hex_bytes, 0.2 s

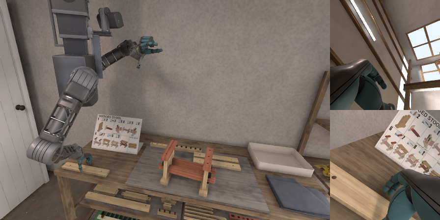R -538 805 993, 0 100 0, 21 0 98, 70, tips 15 4 125, 24 89 125, 6 89 126, -10 40 66. L -36 -9 870, 88 0 -47, 41 47 78, 22, tips 16 -21 124, 15 -72 125, 7 -43 74, -10 -40 66. Base. Camera 842, 1 34 94, 100 -4 0

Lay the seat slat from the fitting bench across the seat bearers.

7FD802898800800800450800800800800800800800800800800800800800800800800800800C5D800800800800800800800800800800800800800800800
